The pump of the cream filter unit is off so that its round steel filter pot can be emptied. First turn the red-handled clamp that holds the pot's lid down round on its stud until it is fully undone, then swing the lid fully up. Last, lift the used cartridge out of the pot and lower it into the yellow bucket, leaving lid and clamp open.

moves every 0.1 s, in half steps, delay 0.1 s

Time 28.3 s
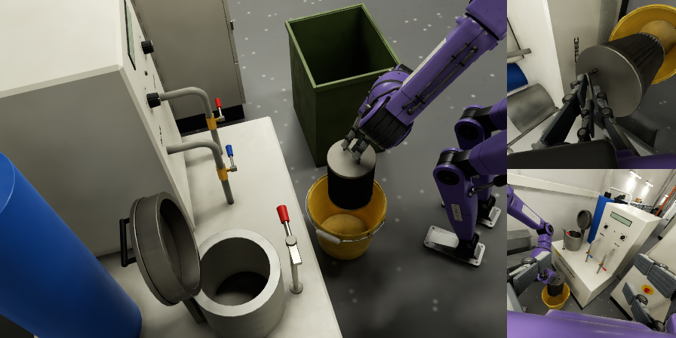C553 R552638578446531422417495556128e649674617 L541789476445576464563566541007e548706427

L503494501
L503512501
L500536500
L499560498
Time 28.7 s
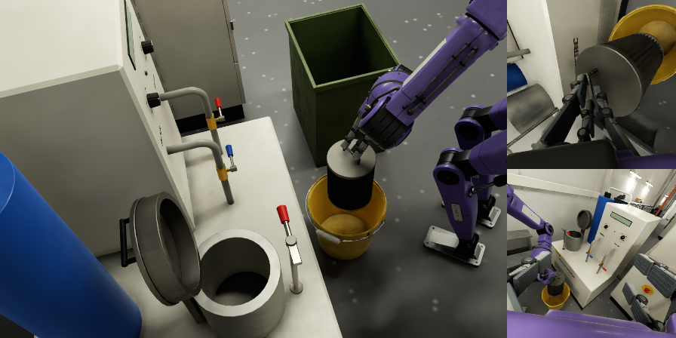C553 R552638578446531422417495556128e649674617 L541790476445576464563565542007e549706427

L499574498e523526524
L499580498e526528530
L500580500e531530532
L503578501e534532534
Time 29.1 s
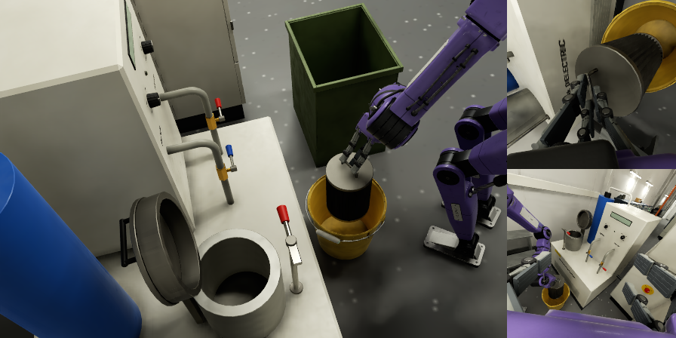C553 R552638578446531422417495556128e649674617 L540808475445575464563566542007e554712432

L503578501e537532540
L503580501e541532544
L504578503e547532551
L505566502e543530548
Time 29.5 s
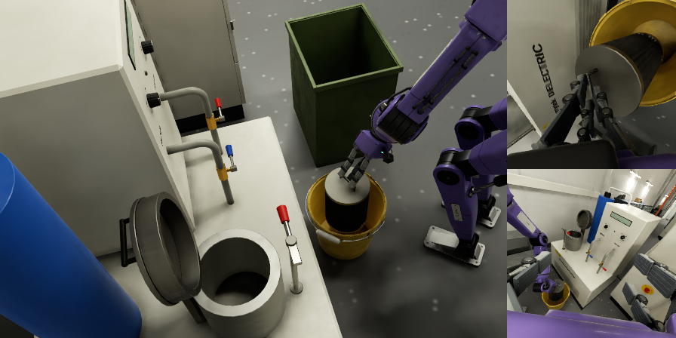C553 R552638578446532422417495556128e649674617 L540828475445575464563566542007e563719441

L505548502e535522541
L503524501e520512524
L503502501e506504508
L503492501e497502499
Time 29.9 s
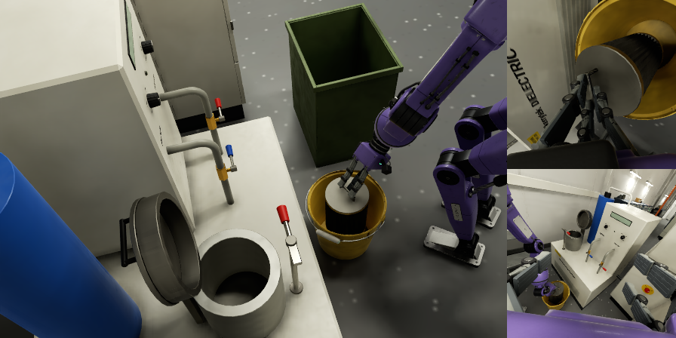C553 R552638578446531422417495556128e649674617 L540840475445576464563565542007e571724450

Le498500501
hold
hold
L503494501
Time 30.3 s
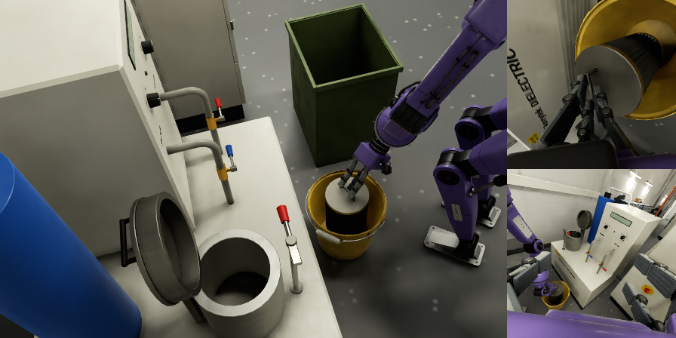C553 R552638578446531422417495556128e650674617 L540840475445576464563565542007e571723451

R502508499e504504505 L504502500e506514484
R500522500e508514507 L506516499e517532476
R501538502e511526508 L507530497498500501500e526548476
R503546501e512534506 L504538500e531552485
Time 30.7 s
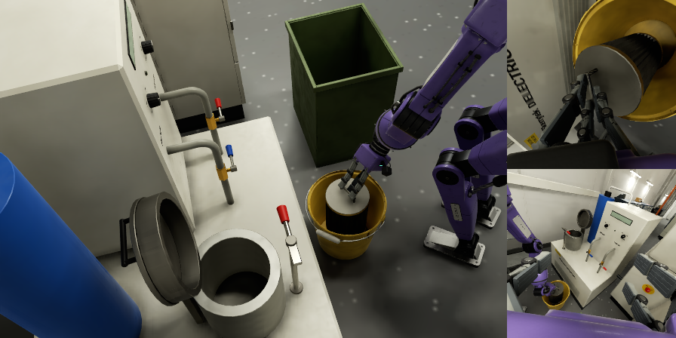C553 R552641578446532422417495556128e650676618 L541843475446576464563565542007e573727448

R502552499499500498500e511540504 L503544501e530552494
R500548500e509538505 L501542502e525548497
R500542500e505536506 L502534504e516546492
R503538501e504536505 L502532504e515544490
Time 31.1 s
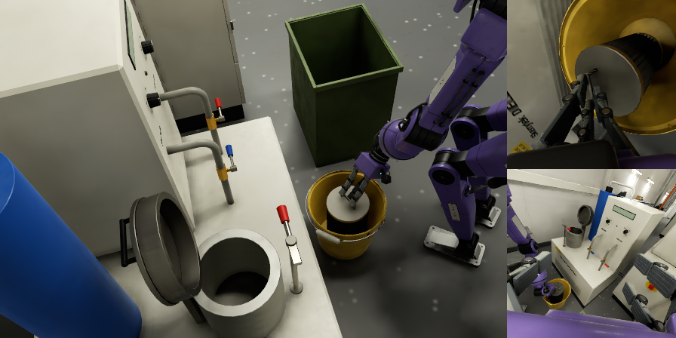C553 R552652578446532422417496556128e653684619 L541854474446576464563565542007e580739448

R503538501e504536505 L502534504e516544492
R503538501e505536506 L500534504e517544494
R502538499e505534506 L499530503e518544491
R502532499501500502500e503532507 L500526504e518544487
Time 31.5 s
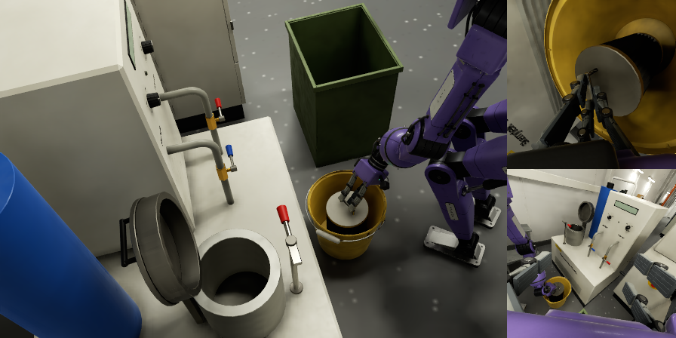C553 R552661579446532422417496556128e654692620 L541863475446576464564565542007e583749447

R504520498e502524508 L500516504e519540480
Re501508506 L498500505e518524491
Le512506501
hold
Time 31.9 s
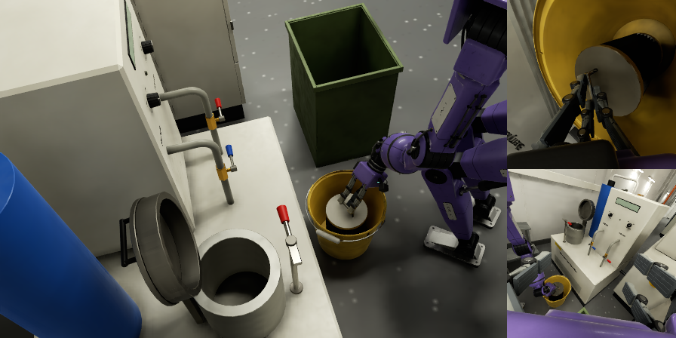C553 R553666578446531422417495556128e654696622 L541867475446575463563566541007e587756445

L502498499501500502500
hold
R500500500 L503498501
L503502501
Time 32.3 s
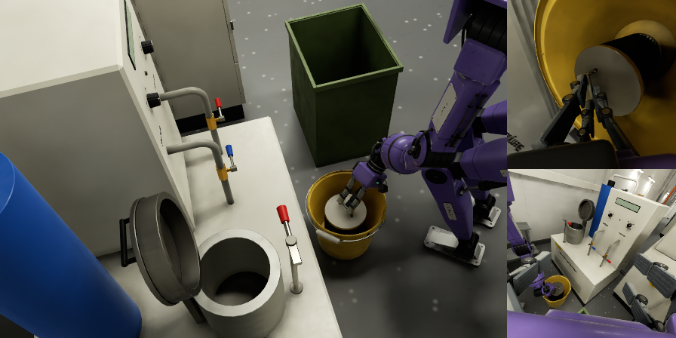C553 R553666578446532422417495556128e654696622 L540867475445575464563566541007e588756445

L503506501
hold
hold
L501494502500500500500
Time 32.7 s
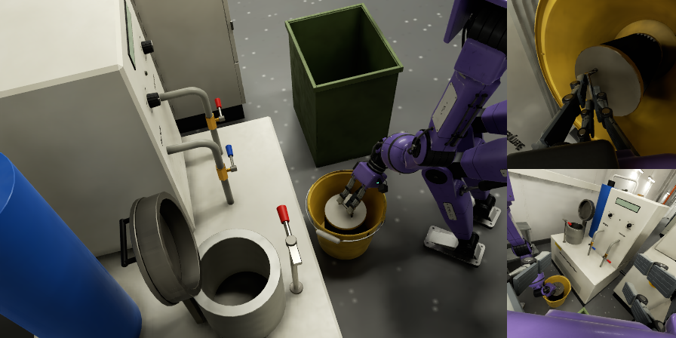C553 R553666578446531422417495556128e654696622 L540867475444575463562567541007e588756446

R500500500
L500494500
hold
hold
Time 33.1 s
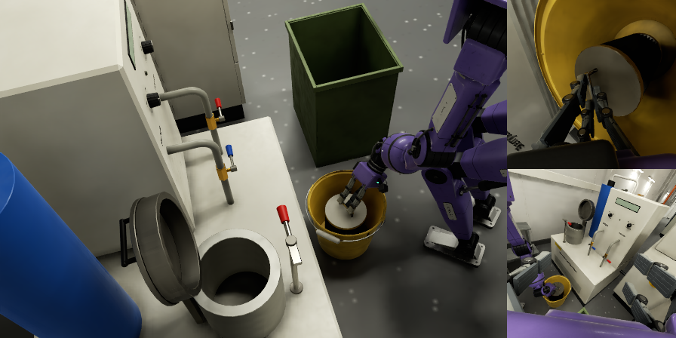C553 R553666578446532422417495556128e654696622 L540867475445575463563566541007e588756445

L503492501
hold
hold
hold
L501494502498500501522
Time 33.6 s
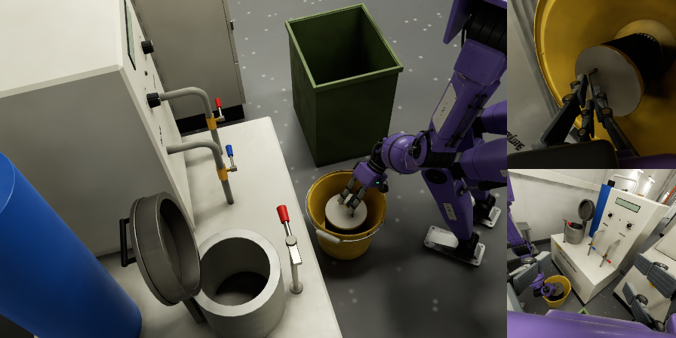C553 R553666578446532422417495556128e654696622 L540867475445575463563566541007e588756445

L498500501500500500500
L500500500
hold
hold
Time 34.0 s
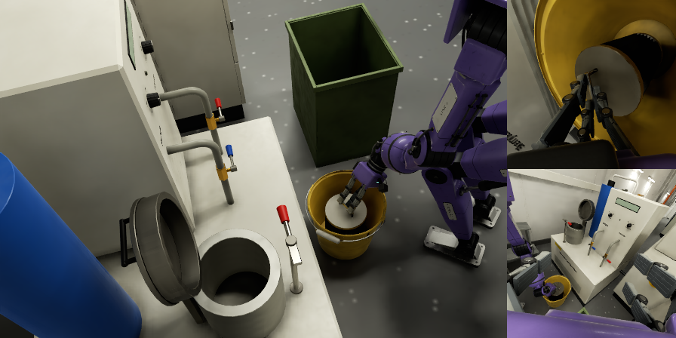C553 R553666578446532422417495556128e654696622 L540867475445575463563566541007e588756445

hold
hold
hold
hold
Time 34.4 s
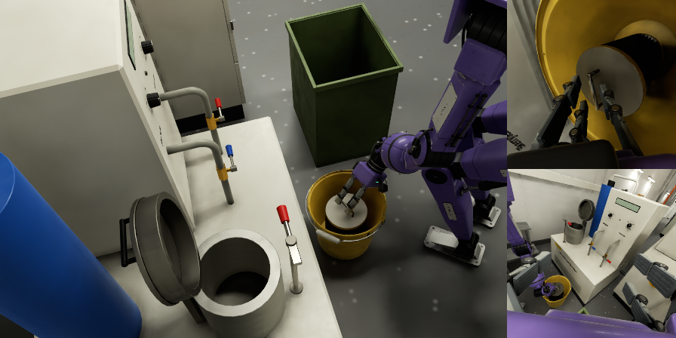C553 R553666578446532422417495556128e654696622 L540867475445575463563566541029e588756445

L508498503
L515492508502500499500
L522476514
L528456517500500500540
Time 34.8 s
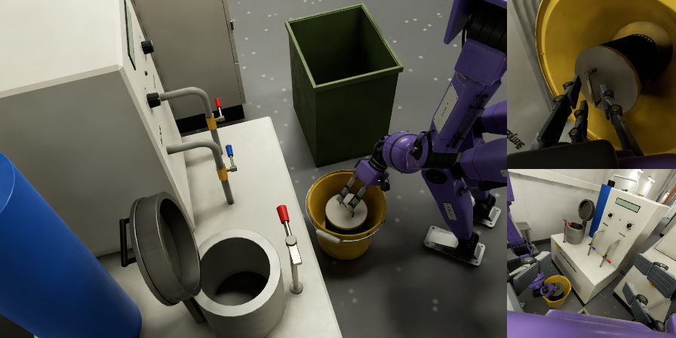C553 R553666578446531422417495556128e654696622 L542865477445575464563566542029e588756444

L524436517500500500540
L513422514500500500540
L502414508498500501540
L498410505498500501540e489490459
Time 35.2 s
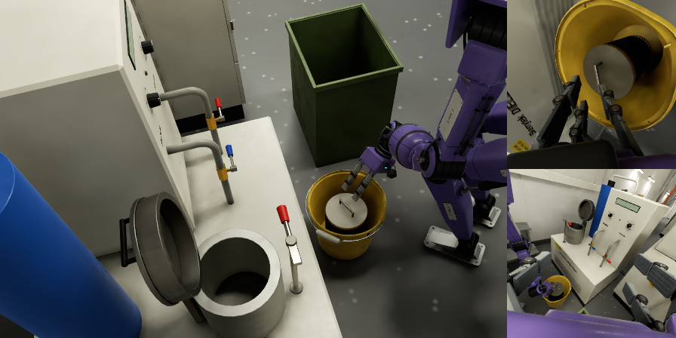C553 R553666578446531422417495556128e654696622 L546850480445576464563565542030e591756435

L494410505498500501540
L494410505498500501537
L494418505
L497434504
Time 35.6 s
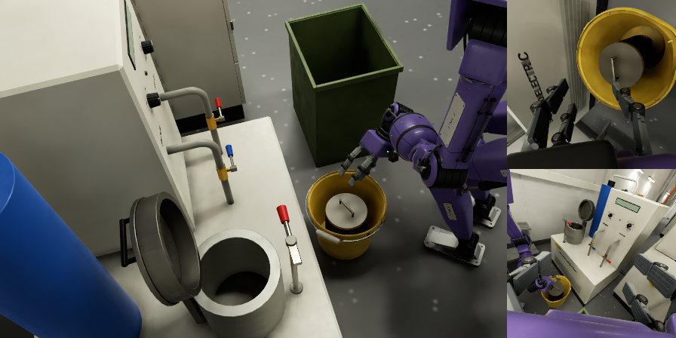C553 R553666578446531422417495556128e654696622 L545830482445576465563565542083e589753426

L496458502
L497482499
hold
hold
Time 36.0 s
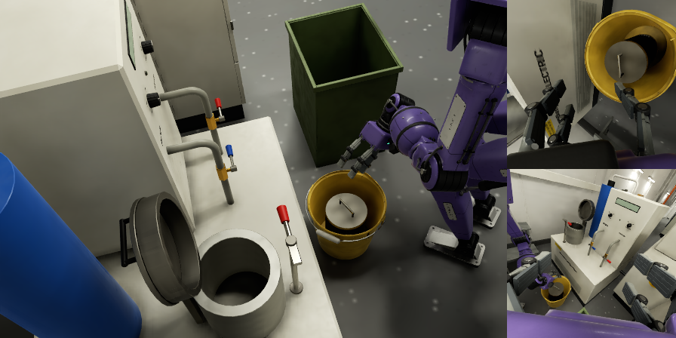C553 R553666578446531422417495556128e654696622 L545823482445576464563566541085e588752424

hold
hold
hold
hold
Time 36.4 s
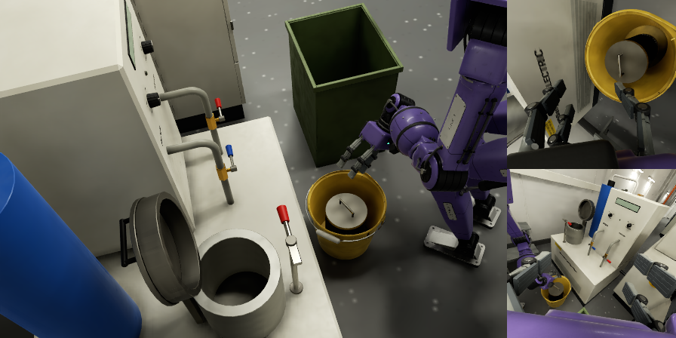C553 R553666578446532422417495556128e654696622 L545823482445575464563566541085e588752424

hold
hold
hold
hold
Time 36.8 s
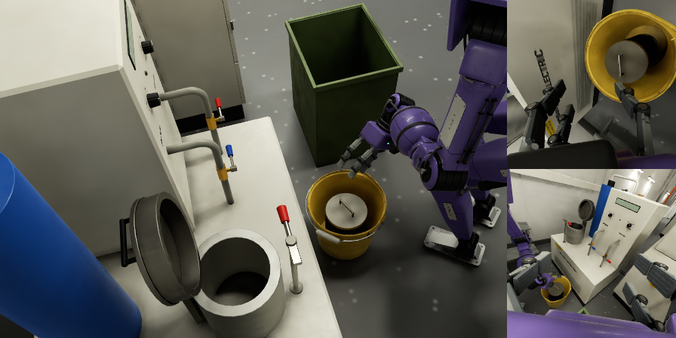C553 R553666578446532422417495556128e654696622 L545823482445575464563566541085e588752424

done
